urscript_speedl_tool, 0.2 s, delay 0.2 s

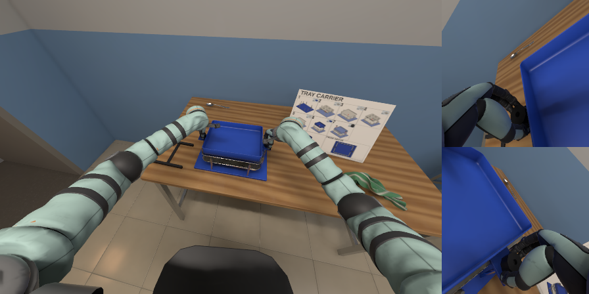R 222 521 482, 1 100 0, -6 0 100, 28, tips 13 20 104, 18 60 106, 3 60 105. L -97 518 549, 1 100 -1, 20 -1 -98, 26, tips 12 -21 104, 18 -61 105, 4 -59 105. Base. Head 4 44. Camera 647, 0 75 67, 100 1 0

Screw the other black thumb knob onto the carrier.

speedl(in_tool([0.006, 0.004, -0.001, 0.01, 0.00, 2.00]), a=5) # right
rq_move(232) # right
set_thumb([0.014, 0.114, -0.056]) # right
set_index([-0.002, -0.075, -0.030]) # right
set_middle([0.000, -0.043, -0.011]) # right
speedl(in_tool([-0.008, 0.003, 0.000, -0.02, -0.01, 2.01]), a=5) # left
rq_move(235) # left
set_thumb([0.005, -0.015, -0.015]) # left
set_index([0.000, 0.014, -0.007]) # left
set_middle([0.000, 0.011, -0.007]) # left
set_base([0.000, 0.000, 0.00])
set_head([0.00, 0.00])
